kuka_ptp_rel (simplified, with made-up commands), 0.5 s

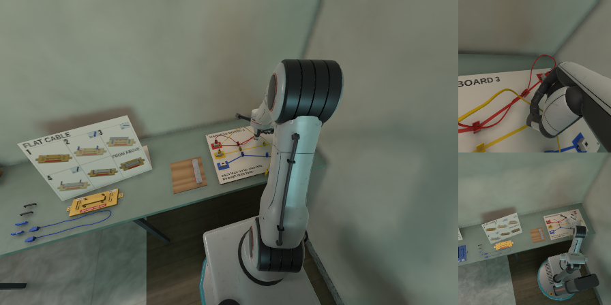R joints 19 23 119 -88 16 105, 621 -223 870, 8 4 -100, 68 -73 3, 0, tips 24 57 155, 27 74 157, 9 64 90, -14 61 80, -31 59 72. Torso joints 518. Base. Camera 13 134 1580, 59 -18 -78, -29 -96 0

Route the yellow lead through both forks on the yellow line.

PTP_REL {A1 10.70, A2 -3.17, A3 1.26, A4 -5.76, A5 -23.60, A6 -13.80}
GRIP(0.2)
SET_index({index_x 0.5, index_y -1.0, index_z -0.6})
SET_middle({middle_x 0.0, middle_y -0.1, middle_z -1.4})
